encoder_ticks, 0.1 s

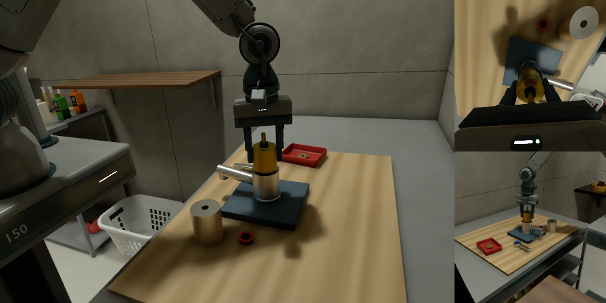R joints -44 37 -15 104 13 41 90, 486 276 130, 0 0 -100, -93 -37 0, 49. Torso joints 584. Base. Camera 681 -249 392, -43 81 -40, 90 43 -10
1547,2470,1882,3232,2200,2509,3074,49,584,0,0,2048

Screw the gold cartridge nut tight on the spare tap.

1549,2470,1883,3233,2199,2508,3068,62,584,0,0,2048
